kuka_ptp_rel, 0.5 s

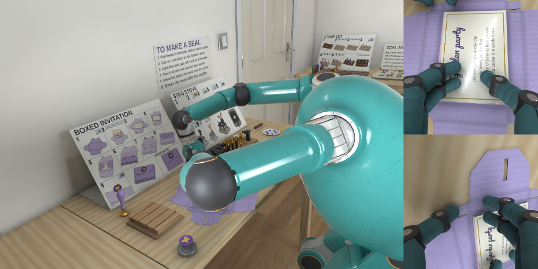R joints 110 30 -77 72 102 -93 -119, 487 17 23, -30 -1 -95, -95 -8 30, 29, tips 0 -23 145, 12 23 146, -12 23 147. L joints 92 88 -81 133 84 -36 73, 413 137 26, 16 -54 -82, -99 -13 -10, 24, tips 0 21 146, 12 -20 147, -12 -20 146. Torso joints 366. Base. Camera 65 953 607, 38 -85 -37, -92 -38 -7

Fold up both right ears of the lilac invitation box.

R: PTP_REL {A1 0.84, A2 -1.50, A3 0.20, A4 -2.20, A5 -0.18, A6 -1.24, A7 -2.85}
R: GRIP(30.1)
L: PTP_REL {A1 1.23, A2 0.48, A3 1.12, A4 0.01, A5 2.46, A6 -1.33, A7 -0.77}
L: GRIP(30.8)
